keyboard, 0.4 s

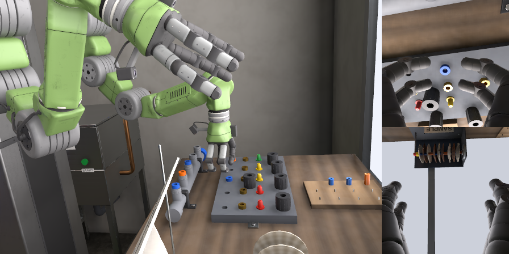R 43 41 432, 80 57 -17, 20 0 98, 126, tips 18 -74 147, 18 74 147, -18 74 147, -18 -74 147. L 57 372 868, -1 100 0, 36 0 93, 40, tips 18 28 131, 18 -28 131, -18 -27 131, -18 28 131. Base. Camera 409, -3 26 97, 99 10 0

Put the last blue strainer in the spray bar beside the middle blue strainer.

L> f7 w1 x6 thumb 0 -6 0 index 0 3 0 middle 0 3 0 ring 0 -3 0
